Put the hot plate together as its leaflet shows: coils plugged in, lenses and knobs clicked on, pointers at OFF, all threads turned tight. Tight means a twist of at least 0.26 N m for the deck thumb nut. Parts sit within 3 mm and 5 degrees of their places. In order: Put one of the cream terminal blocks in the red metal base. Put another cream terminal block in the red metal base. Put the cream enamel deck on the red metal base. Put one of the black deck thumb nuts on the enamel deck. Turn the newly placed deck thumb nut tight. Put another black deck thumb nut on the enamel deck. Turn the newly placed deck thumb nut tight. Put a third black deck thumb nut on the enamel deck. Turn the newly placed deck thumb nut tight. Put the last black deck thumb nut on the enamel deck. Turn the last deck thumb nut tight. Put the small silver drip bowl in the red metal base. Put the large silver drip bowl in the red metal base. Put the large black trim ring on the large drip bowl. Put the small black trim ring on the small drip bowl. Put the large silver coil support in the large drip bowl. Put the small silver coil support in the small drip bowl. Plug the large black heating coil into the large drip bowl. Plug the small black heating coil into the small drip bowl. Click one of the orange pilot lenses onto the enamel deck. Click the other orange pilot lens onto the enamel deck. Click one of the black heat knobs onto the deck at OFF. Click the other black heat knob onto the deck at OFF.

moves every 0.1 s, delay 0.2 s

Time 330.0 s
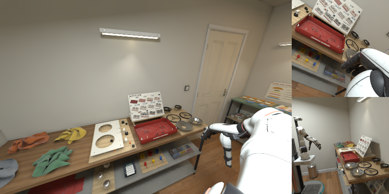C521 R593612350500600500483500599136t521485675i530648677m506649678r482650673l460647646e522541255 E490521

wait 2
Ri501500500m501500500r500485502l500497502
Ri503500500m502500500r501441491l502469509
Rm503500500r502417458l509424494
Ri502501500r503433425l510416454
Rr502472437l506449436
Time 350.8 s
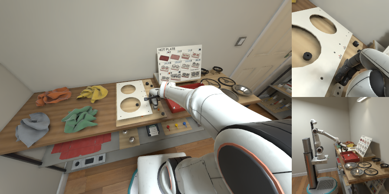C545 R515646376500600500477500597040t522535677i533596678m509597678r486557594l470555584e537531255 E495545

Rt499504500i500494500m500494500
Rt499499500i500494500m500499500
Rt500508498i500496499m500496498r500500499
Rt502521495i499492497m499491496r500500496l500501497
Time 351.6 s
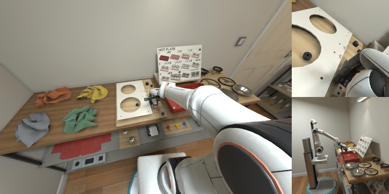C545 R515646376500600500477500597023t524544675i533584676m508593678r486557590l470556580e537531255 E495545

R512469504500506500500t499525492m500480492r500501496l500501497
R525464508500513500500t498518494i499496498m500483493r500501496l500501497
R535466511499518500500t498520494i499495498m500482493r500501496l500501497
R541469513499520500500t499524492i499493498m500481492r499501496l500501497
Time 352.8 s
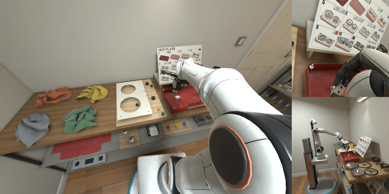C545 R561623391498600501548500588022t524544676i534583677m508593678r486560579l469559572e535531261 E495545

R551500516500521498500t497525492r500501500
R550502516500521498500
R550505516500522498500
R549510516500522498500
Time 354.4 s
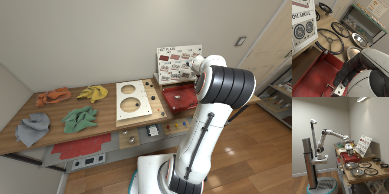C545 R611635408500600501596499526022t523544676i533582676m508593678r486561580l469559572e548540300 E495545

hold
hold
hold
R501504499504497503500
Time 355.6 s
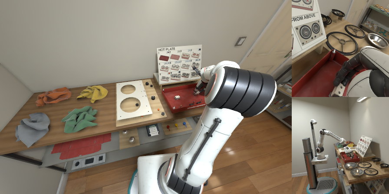C545 R612642409483596520590507544023t520544675i533582676m510594679r486561580l469559572e551538293 E495545

R502501499
R501500499501501497500t500526492i499498500m498477490
R500500499502501494500
R498500499503501491500
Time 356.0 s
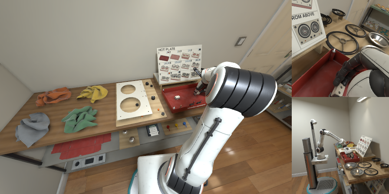C545 R613643409484596521590505543023t520543676i533582676m510593678r486561580l469559572e551538293 E495545

R496501498503502489500
R496501498503502490500
R497500498502500493500
R498500498499500497500
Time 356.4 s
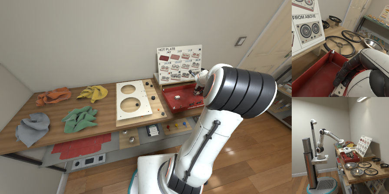C545 R612644409498597526591491541023t521543676i533582676m509593678r486561580l469559572e548536291 E495545

R500500499495500500500
R501500500490500501500
R500500502487500499500
R498501504486500497500
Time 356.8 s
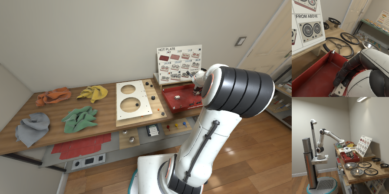C545 R612644409500598521590491542022t521544676i533582676m509593678r486561580l469559572e548537292 E495545

R497502504486500497500
R498502503490500497500t499526491m499477489
R499503501
R499503499500500500500
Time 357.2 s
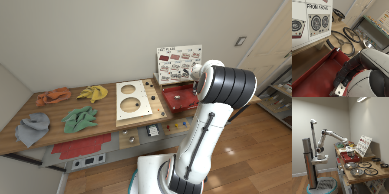C545 R611645410505600500590495543022t521544676i533582676m508593678r486561580l469559572e549541301 E495545

Ri499499499m500479491
hold
R500502499
hold
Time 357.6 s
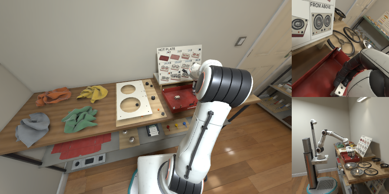C545 R611645411505600500590495543023t521544676i533583676m508593678r486561580l469559572e549541302 E495545

Rt499516495i500499500m500487495
Rt500503499i500499500m500498499
Rt500499500i500501500m500501500
Rt500499500i500502500m500502500
Rt500499500i500503500m500502501
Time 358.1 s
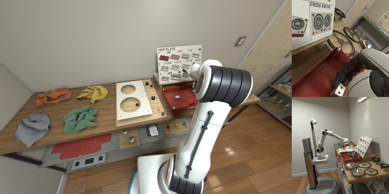C545 R611645411505600500590495543024t521542676i533582676m508593677r486561580l469559572e549541302 E495545

Rt500499500i500504501m500503501
Rt500495500i500512501m500507501r500498503l501498503
Rt500494500i501515502m501508501r500496505l500498505
Ri501517502m501503500r500498508l501496505
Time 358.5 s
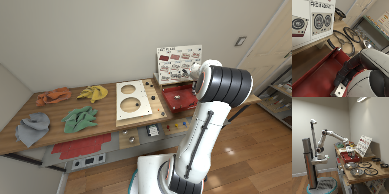C545 R611645411505600500590495543029t521540676i533585676m508596678r486561580l469559572e549541302 E495545

Rt500498500i501512502m500498500r500499505l501498507
R500494499i500501501m500497500r500500503l501500505
R500479499i500496500r500500503l500501504
R500467499r500500503l500500503
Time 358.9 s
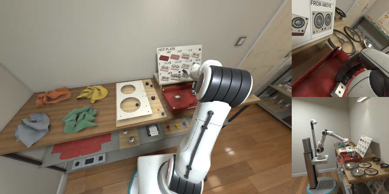C545 R611646410505600500590496543045t521535676i534603678m509600678r486558588l470555580e549541302 E495545

R499464499r500500503
R499471499r500500503
R500485499r500500503l501500501
R500496499
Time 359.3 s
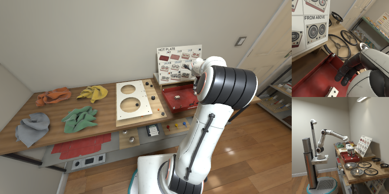C545 R611633411505600501590495543043t521534676i534598678m509599678r486558591l469556584e548539298 E495545

hold
hold
Rt500500501i500501501
Rt500492502i500511503m500505501r500499503
Rt500475503i499529503m499521502r499496525l502496514
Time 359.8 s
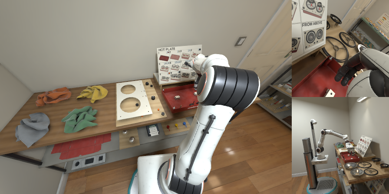C545 R611631411505600500590495543043t521534676i534599678m509599678r486558594l470556585e548539297 E495545

Rt500462501i497536500m498537502r496526564l500507547
Rt501462497i496531497m497540499r495567572l494548566
Rt501476495i497519496m498526498r498584546l487588543
Rt500489497i499511497m499513498r500563512l491577510
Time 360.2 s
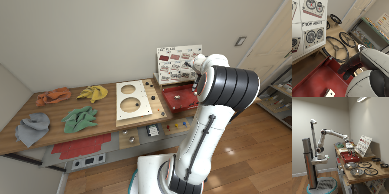C545 R611631411505600500590495543109t521501679i532633681m508629681r484568647l470555622e548539297 E495545

Rr501528499l498534494
Rr500512497l501510495
Rl500506497
R495497499500498500500t500509501i500495501m500496499r500498499l499483506
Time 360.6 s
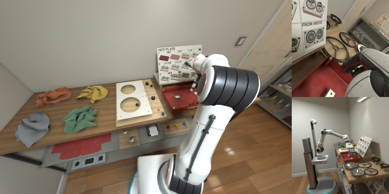C545 R611631411505600500590495543136t521484675i530648677m506649678r482646674l461640649e548539297 E495545

R482493498500494500500t500511501i500489501m500490499r500490500l500494503
R468489496500490500500t500513501i500488501m500489500r500487500l500498501
R456487495499487500500t500512500i500489500m500487500r500487500l500501500
R448487495499485500500t500512500i500489500m500487500r500487500l500492504
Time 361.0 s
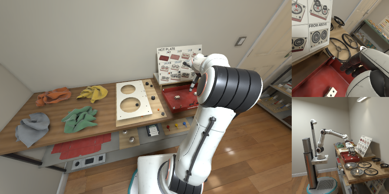C545 R606629410505600501587495549124t521494676i530639678m506641677r482642672l461634652e546538295 E495545

R445489495499485500500t500512500i500489500m500488500r500487500l501488504
R445491495499485501500t500505500i500490500m500490500r500494500
R445494495499486501500t500504500i500496500m500495500r500495500
R446496495499486501500t501500500i500501500m499500500
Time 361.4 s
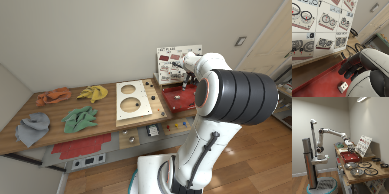C545 R581624408506600501572495569092t521510677i530623678m506624678r483624672l461625655e539533283 E495545

R444498494498486501500t500510500i500496500m500498500
R444499494498486501500t500502500i500498500m500498500
R444499495499486501500t500508500i500496500m500496500
R445499495499486502500t500497500i501500500m500499500
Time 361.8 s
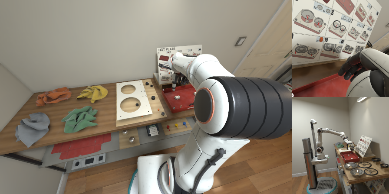C545 R556623406507600500556496583083t522516677i530620678m506621678r483622672l461624655e536532276 E495545

R444499495499486502500
R445500495499487501500i500501500m500501500
R444500495499486501500
R445500496499486501500
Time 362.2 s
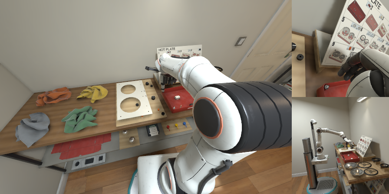C545 R532623404508600501538496592084t522514677i530620678m506620678r483621672l461624655e534531272 E495545

R445500496499487501500
R445501495499486501500
R445504495499486501500
R446507495499486501500
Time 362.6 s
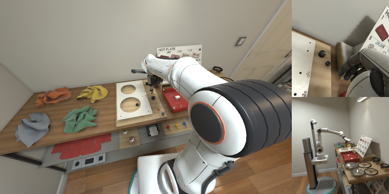C545 R508623402508600501518498598085t522513677i530620678m506620678r483621672l461624655e533532273 E495545

R446511496499485501500
R447515496499485501500
R448519496499485501500
R454519496500486501500
